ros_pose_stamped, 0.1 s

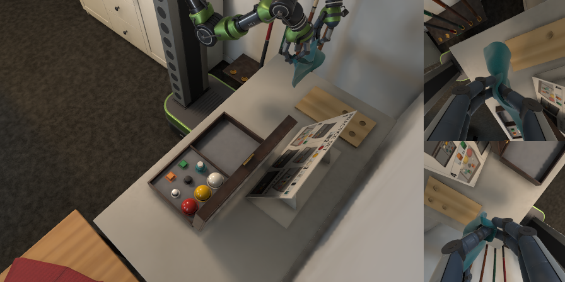R 601 -98 328, 0 0 -100, -81 -58 0, 0, tips 0 -12 144, 12 4 147, -12 3 147. L 597 104 276, -10 -14 -98, 89 -46 -2, 0, tips 0 9 146, 12 -6 148, -12 -5 147. Base. Camera 946 -882 1120, -36 36 -86, 74 68 -3
right_pose: {position: {x: 0.6012, y: -0.0978, z: 0.3280}, orientation: {x: -0.889, y: 0.458, z: 0.000, w: 0.001}}
right_gripper: {position: 0.0000}
right_thumb: {thumb_x: 0.0000, thumb_y: -0.0118, thumb_z: 0.1443}
right_index: {index_x: 0.0115, index_y: 0.0038, index_z: 0.1466}
right_middle: {middle_x: -0.0115, middle_y: 0.0035, middle_z: 0.1466}
left_pose: {position: {x: 0.5971, y: 0.1043, z: 0.2763}, orientation: {x: 0.850, y: 0.519, z: -0.079, w: 0.037}}
left_gripper: {position: 0.0000}
left_thumb: {thumb_x: 0.0000, thumb_y: 0.0090, thumb_z: 0.1463}
left_index: {index_x: 0.0115, index_y: -0.0055, index_z: 0.1477}
left_middle: {middle_x: -0.0115, middle_y: -0.0047, middle_z: 0.1473}
base: {forward: 0.0000, left: 0.0000, turn_left: 0.000}

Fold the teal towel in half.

right_pose: {position: {x: 0.5993, y: -0.0981, z: 0.3372}, orientation: {x: -0.889, y: 0.458, z: 0.000, w: 0.000}}
right_thumb: {thumb_x: 0.0000, thumb_y: 0.0068, thumb_z: 0.1353}
right_index: {index_x: 0.0115, index_y: -0.0125, index_z: 0.1381}
right_middle: {middle_x: -0.0115, middle_y: -0.0123, middle_z: 0.1386}
left_pose: {position: {x: 0.5905, y: 0.0776, z: 0.2369}, orientation: {x: 0.852, y: 0.494, z: -0.157, w: 0.077}}
left_thumb: {thumb_x: 0.0000, thumb_y: -0.0154, thumb_z: 0.1327}
left_index: {index_x: 0.0115, index_y: 0.0148, index_z: 0.1375}
left_middle: {middle_x: -0.0115, middle_y: 0.0144, middle_z: 0.1376}
base: {forward: 0.0000, left: 0.0001, turn_left: 0.000}
